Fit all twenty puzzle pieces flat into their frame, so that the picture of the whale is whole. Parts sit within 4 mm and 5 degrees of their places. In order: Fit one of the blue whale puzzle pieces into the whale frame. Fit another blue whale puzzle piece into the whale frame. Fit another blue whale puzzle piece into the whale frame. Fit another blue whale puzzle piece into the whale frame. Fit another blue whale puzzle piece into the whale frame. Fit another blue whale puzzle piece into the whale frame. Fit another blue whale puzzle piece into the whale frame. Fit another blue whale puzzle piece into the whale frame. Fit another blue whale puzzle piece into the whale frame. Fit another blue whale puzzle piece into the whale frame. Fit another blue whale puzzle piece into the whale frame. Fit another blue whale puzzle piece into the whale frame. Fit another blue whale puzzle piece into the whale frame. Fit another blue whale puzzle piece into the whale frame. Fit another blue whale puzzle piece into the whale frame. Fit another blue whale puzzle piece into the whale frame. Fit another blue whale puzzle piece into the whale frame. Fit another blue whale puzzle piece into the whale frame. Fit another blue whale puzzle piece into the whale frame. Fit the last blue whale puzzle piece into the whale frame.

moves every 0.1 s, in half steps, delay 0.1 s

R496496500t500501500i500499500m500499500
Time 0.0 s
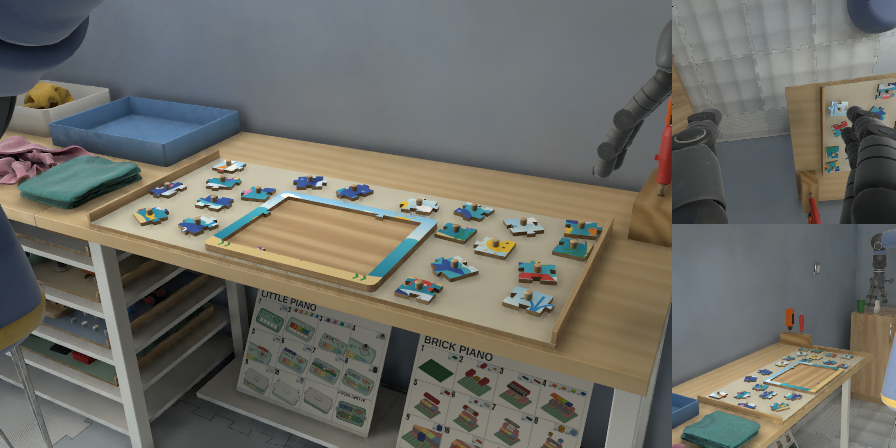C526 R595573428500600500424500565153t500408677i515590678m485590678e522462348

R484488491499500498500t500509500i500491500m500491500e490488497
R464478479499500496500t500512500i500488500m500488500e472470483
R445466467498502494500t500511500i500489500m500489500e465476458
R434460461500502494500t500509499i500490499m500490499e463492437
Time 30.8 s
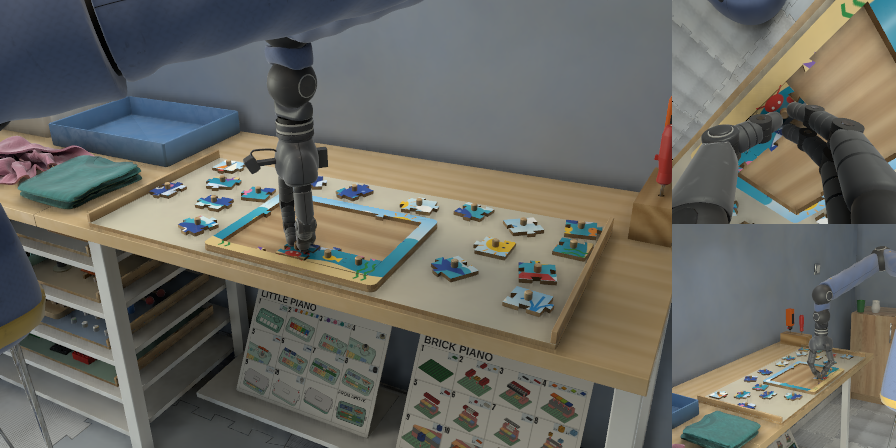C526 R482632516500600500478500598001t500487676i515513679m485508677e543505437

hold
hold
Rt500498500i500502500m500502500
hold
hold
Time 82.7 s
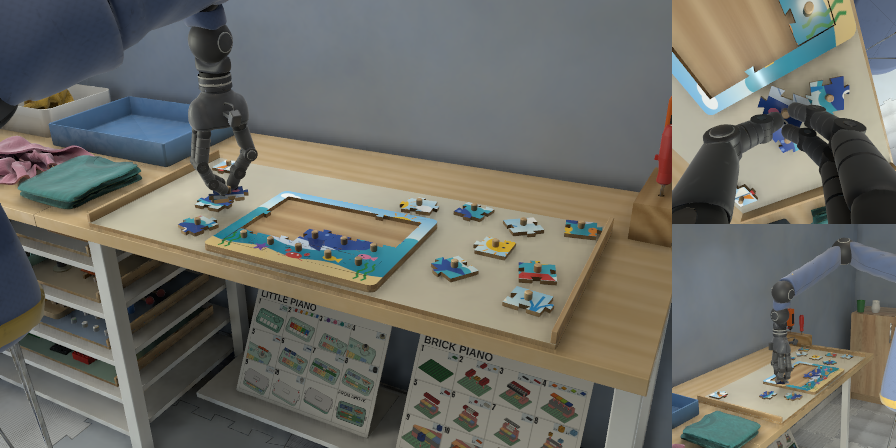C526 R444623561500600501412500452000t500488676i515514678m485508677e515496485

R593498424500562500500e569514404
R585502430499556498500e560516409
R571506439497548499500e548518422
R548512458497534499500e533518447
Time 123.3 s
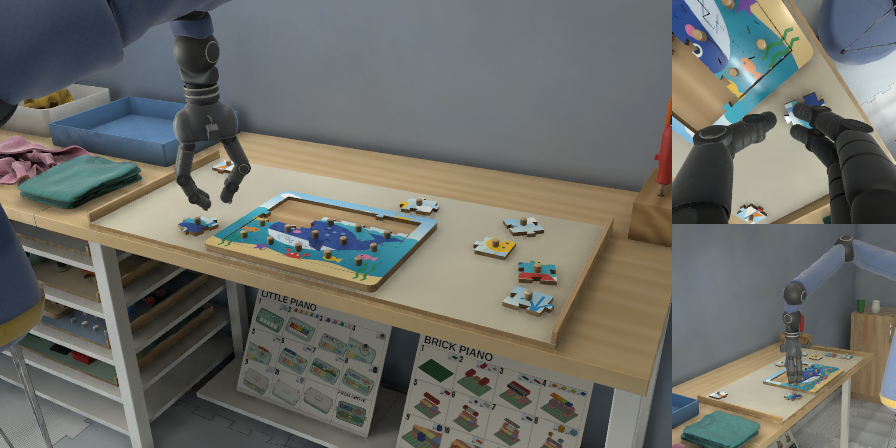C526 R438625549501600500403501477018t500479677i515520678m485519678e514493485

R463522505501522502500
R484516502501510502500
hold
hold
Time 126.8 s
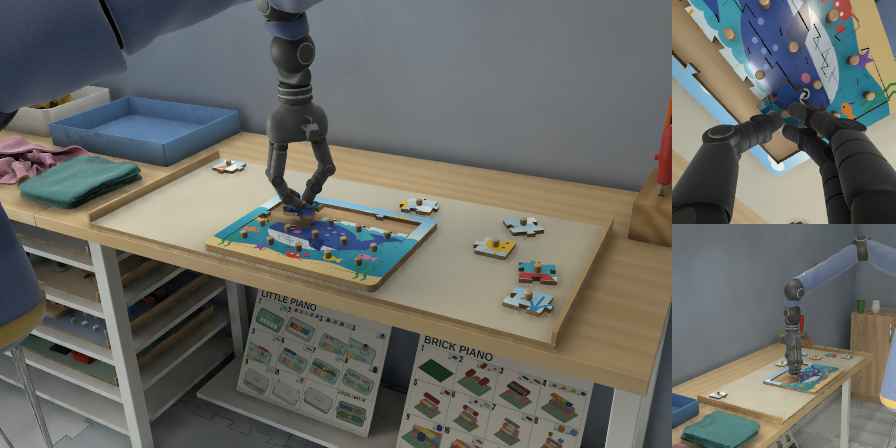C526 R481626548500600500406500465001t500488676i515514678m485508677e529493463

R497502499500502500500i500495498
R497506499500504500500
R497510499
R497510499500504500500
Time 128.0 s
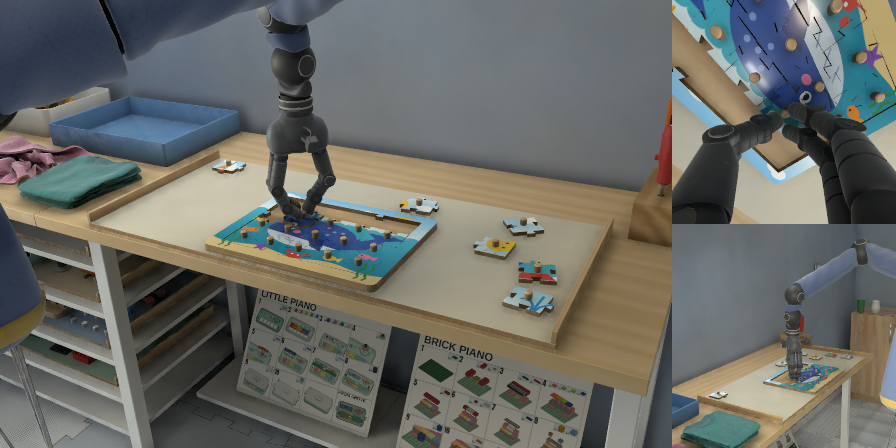C526 R480631548500600500405500468001t500488676i515514678m485508677e529497464

hold
R497500499
hold
hold
Rt500498500i500502500m500502500
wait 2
Rt500498500i500502500m500502500
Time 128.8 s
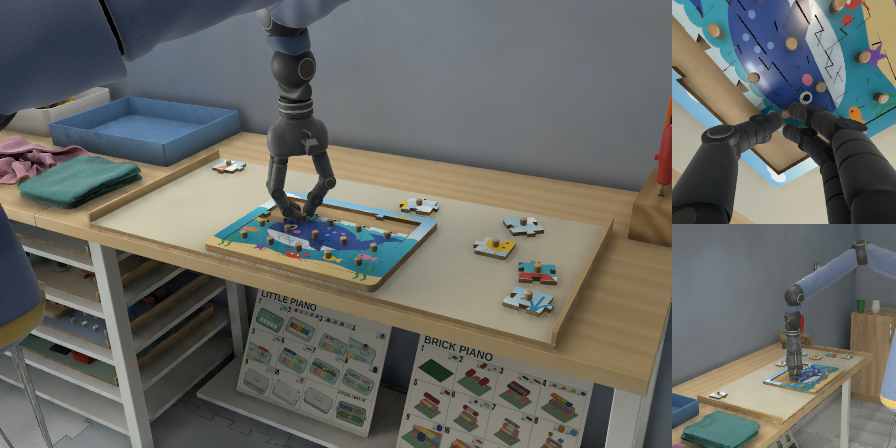C526 R480632548500600500405500468004t500487676i515515678m485510677e530498464

Rm500502500
Rt500498500m500503501
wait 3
R497476499i500500501m500501500
R503454497499504498500t500501500i500499500m500499500e500472487
R533452481499524498500t500495500i500504500m500506500e515476460
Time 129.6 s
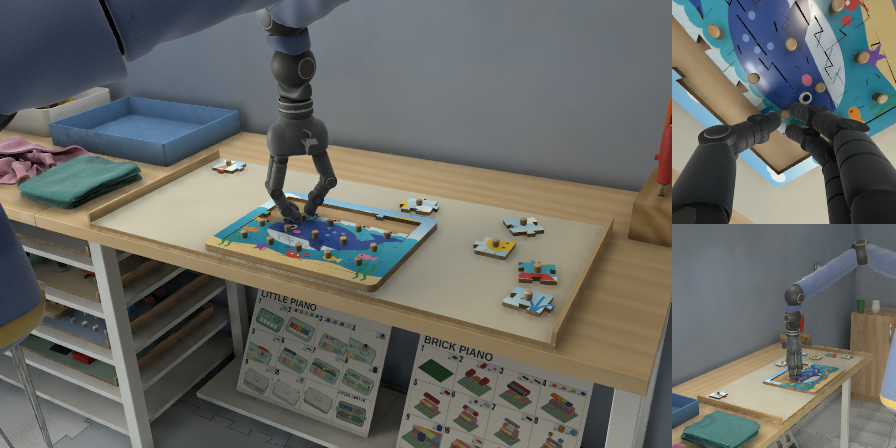C526 R480631548500600500405500468007t500485676i515516678m485513678e530497464

R569468461500548500500t500495501i500503500e535494429
R599484444500566500500t500494501m500506500e548512407
R611492437500574500500e546518401
R613498436500578500500i500501500m500502500e542522401
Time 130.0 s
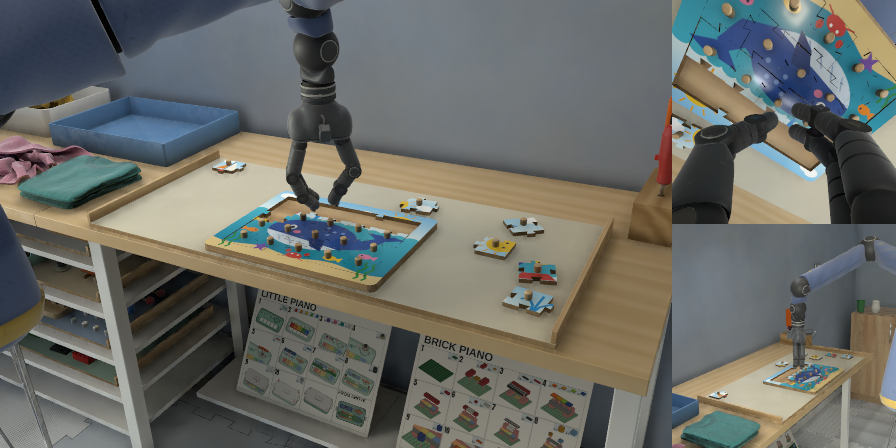C526 R494624540500600500400500499015t500481676i515519678m485518678e536494450

R611498437500578500500e536524403
R612496434499578498500e532524404
R612496434499576498500e526524411
R612498434499578498500e521524415
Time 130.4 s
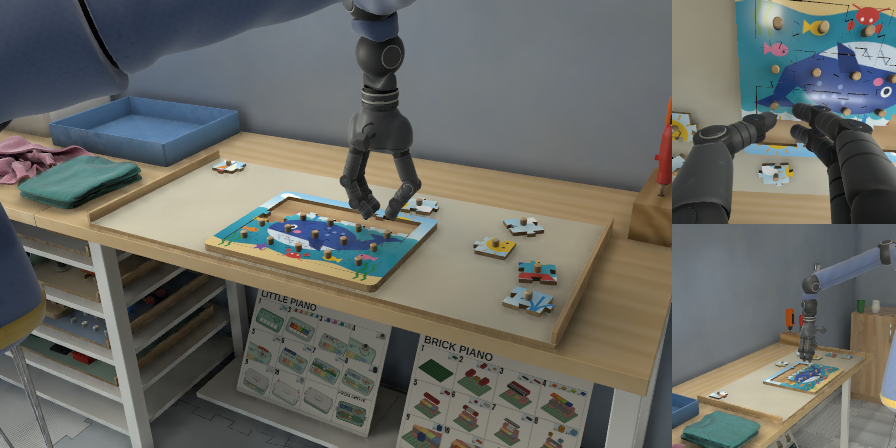C526 R516624528499600501413499549018t500479677i515519678m485520678e544499428

R612498434499578498500e518524416
R613496436499576498500e514526424
R613496436499576498500e510520430
R613498436499578498500e508520435
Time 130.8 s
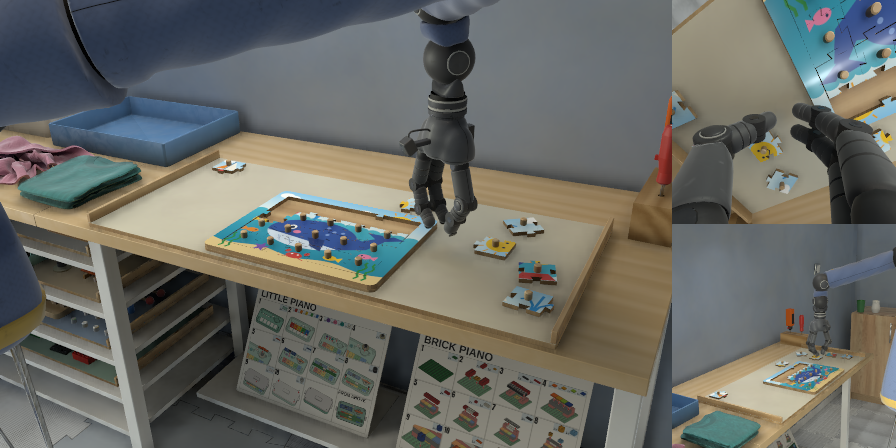C526 R544623511500600501461499592018t500479677i515520678m485520678e548503409

R608498436499576498500e506524442
R602502440499572498500e505524456
R590510449499562498500e504524471
R563518463499544498500e504524482
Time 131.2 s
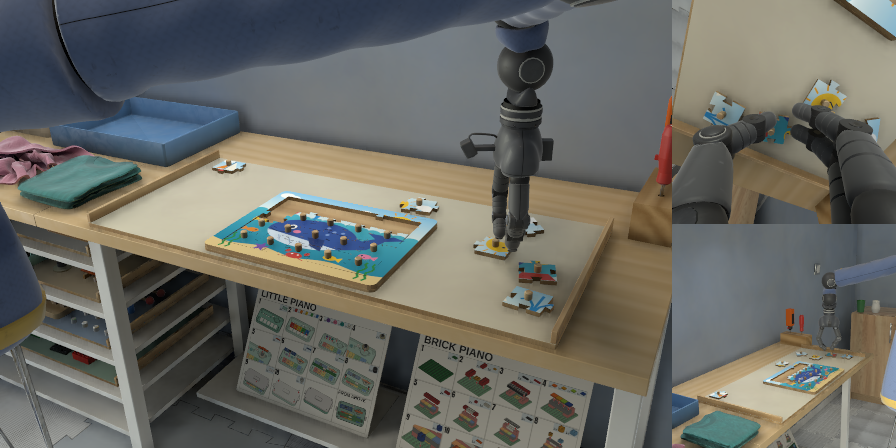C526 R568624497500600500517500599018t500479677i515520678m485520678e549507395

R533522479499524498500e503520497
R511512494499510498500
hold
R496496501
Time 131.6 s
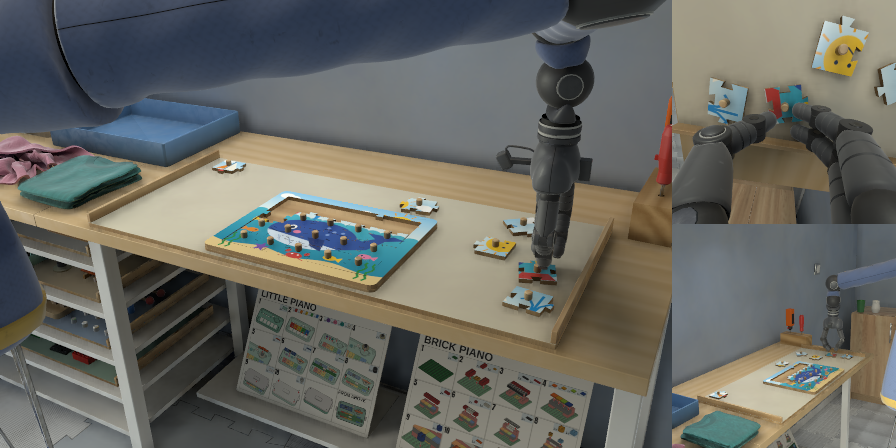C526 R578629492499600500539500592018t500479677i515520678m485520678e549511392

hold
hold
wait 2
R496496501
hold
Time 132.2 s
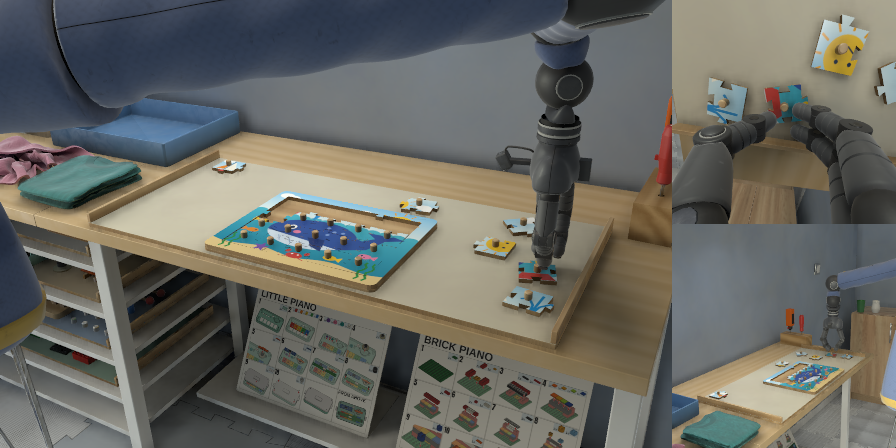C526 R578629492500600500539500592018t500479677i515520678m485520678e549511392

hold
hold
R496504501t500505500i500495500m500496500
R496512500
R496518500t500505500i500495500m500496500
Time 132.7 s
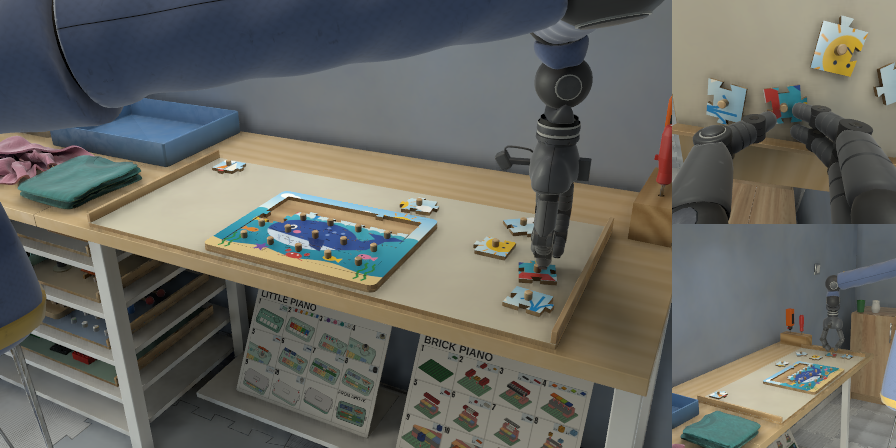C526 R578629492500600500539500592017t500480677i515519678m485519678e549511393

R496516500t500505500i500495500m500496500
R496510501t500505500i500495500m500496500
R498504501t500505500i500495500m500496500
R497500499t500499500i500500499m500496500
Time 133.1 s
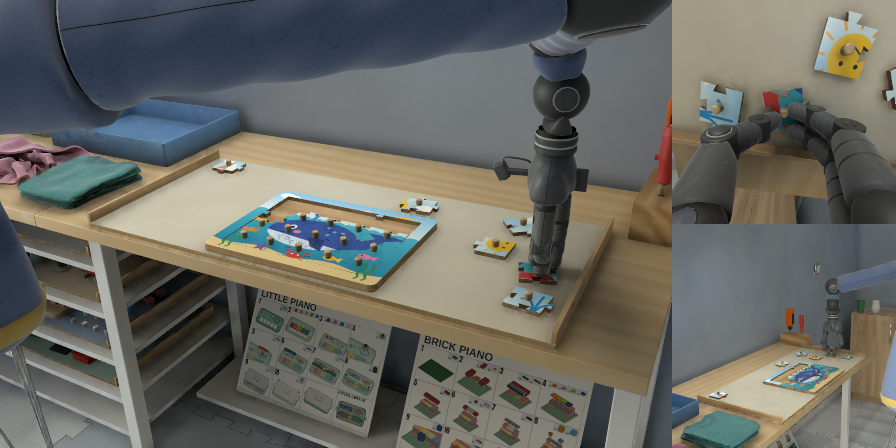C526 R577633492500600500539500592007t500485677i515514678m485515678e549513393

Ri500500499m500496500
Rm500496500
R497500499t500499500m500496500
Rt500503499i500497499m500499499
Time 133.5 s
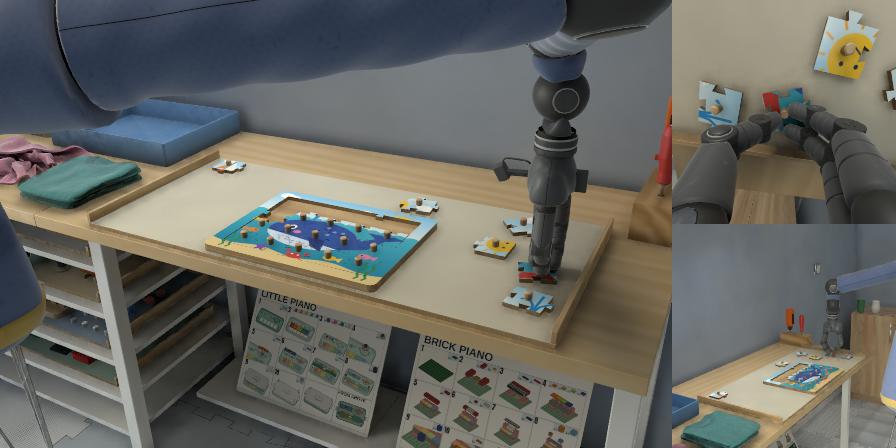C526 R577633492500600500539500592004t500486677i515514678m485510678e549513393

Rt500504499
Rm500500499
Ri500496499
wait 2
R497474499
R493450503500496500500
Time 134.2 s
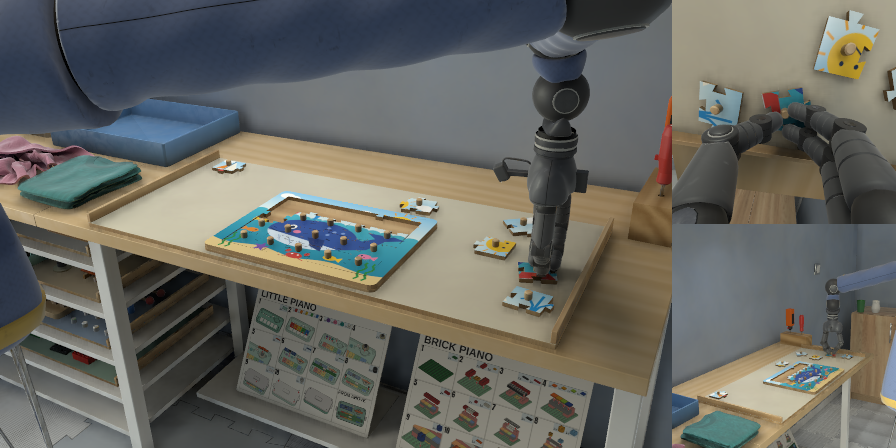C526 R577633492500600500539500592002t500487676i515514678m485508677e550513393

R466444517500478500500e496474508
R436454535500456500500e496470523
R411472548500438500500e496476536
R399488555500428500500e497484548
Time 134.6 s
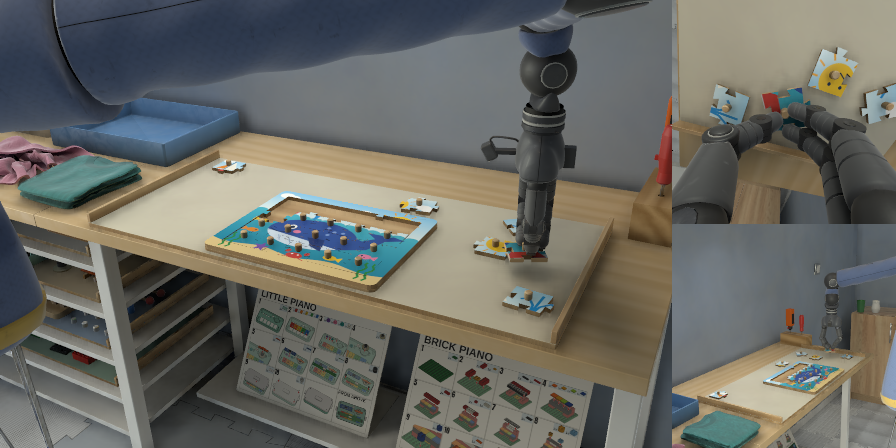C526 R573625495500600500528500596002t500487676i515514678m485508677e549507394

R393496557500424500500e496486557
R393496557500424500500e494486564
R393496557500424500500e492486569
R393496557501424502500e490486570
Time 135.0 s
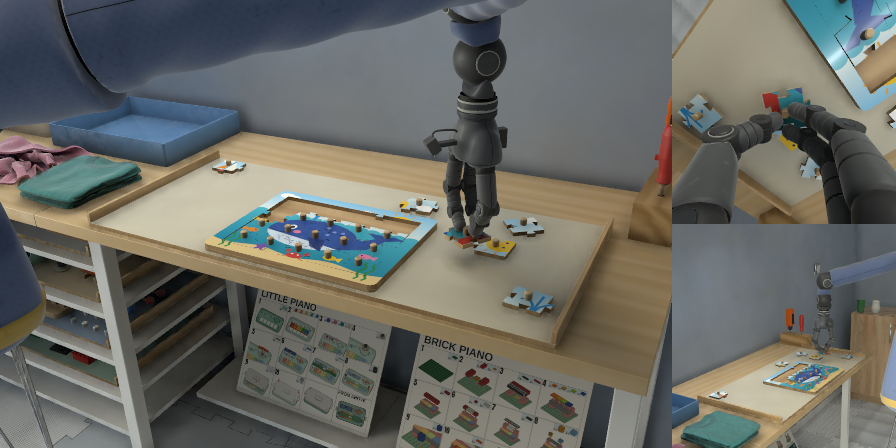C526 R549623508501600500468500595002t500487676i515514678m485508677e548503406

R393496557501424502500e487488573
R393496557501426502500e484486577
R393498557500426500500
R393496557500424500500
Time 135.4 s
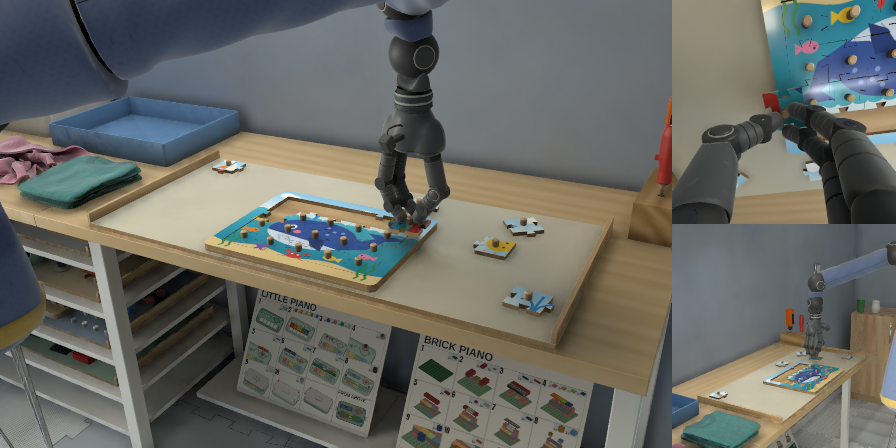C526 R526623521501600500421500562002t500487676i515514678m485508677e545498422

R393498557499424503500e474486585
R393498555499424503500e470486586
R393496557501424502500e465486588
R395496556501426502500e460486588
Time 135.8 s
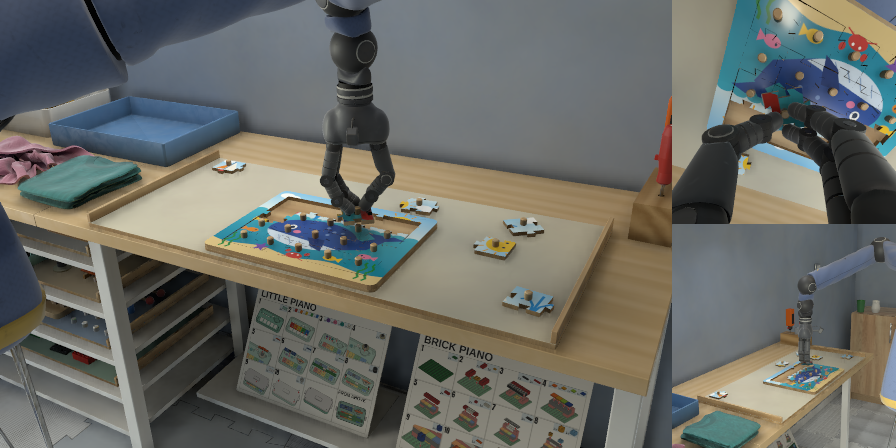C526 R503623534500600499400500509002t500487676i515514678m485508677e539494442

R395498556500426500500e457488589
R395500556502426499500e452490589
R402502552501430502500e452492582
R414504545501440502500
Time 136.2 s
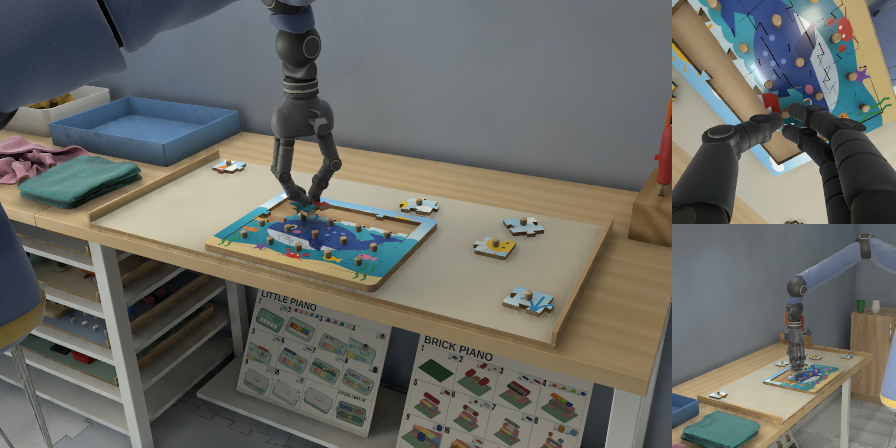C526 R481623547501600500411501454002t500487676i515514678m485508677e528490462

R439510531501458502500
R462514519500474500500
R483510506502488499500
hold
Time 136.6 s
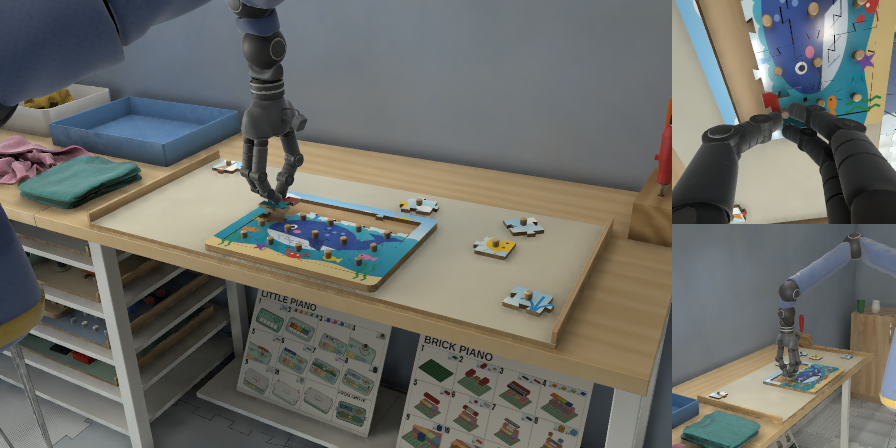C526 R468625554500600499432500427002t500487676i515514678m485508677e521490474

hold
hold
R496498501
R496502501
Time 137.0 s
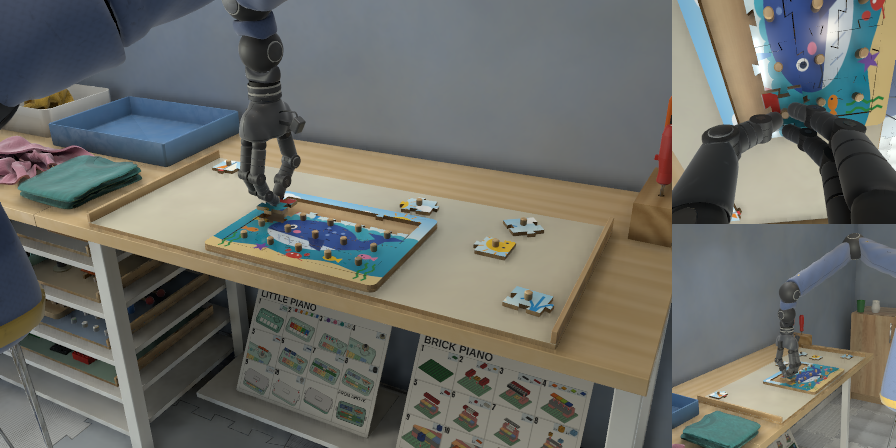C526 R467626554500600500433500426002t500487676i515514678m485508677e521491475

R498506501500502500500
R500508500
R500508500500502500500
R497508499
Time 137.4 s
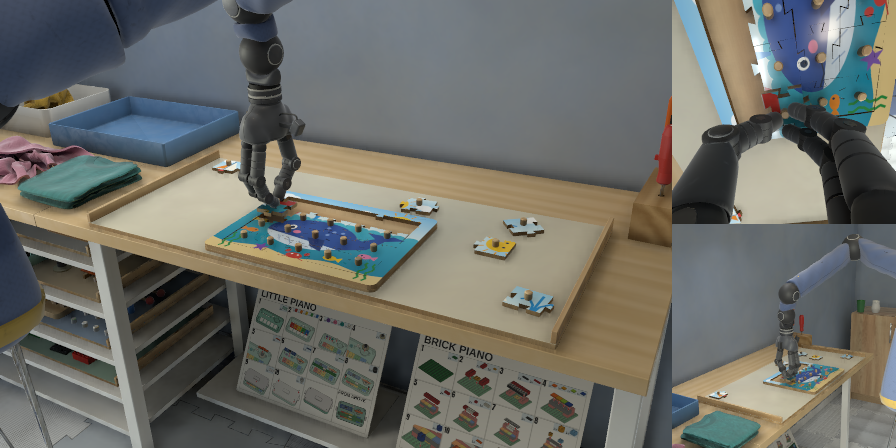C526 R467627555500600500432500426002t500487676i515514678m485508677e521492475

R497508499
R497508499
R497506499
R497506499
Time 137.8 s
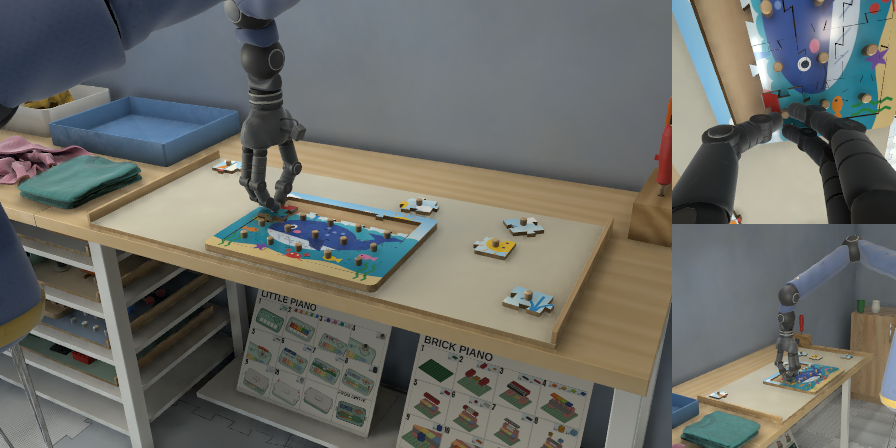C526 R467630555500600500432500427002t500487676i515514678m485508677e521493476

R498506501
R498506501
R498506501
hold
